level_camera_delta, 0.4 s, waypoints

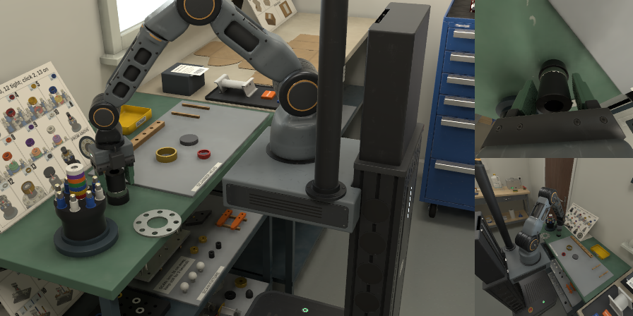R -322 751 1298, 1 100 0, 86 -1 50, 60. Base. Camera 1626, -1 47 88, 100 3 0

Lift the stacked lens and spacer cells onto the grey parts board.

R499421496500505500500 B500500500
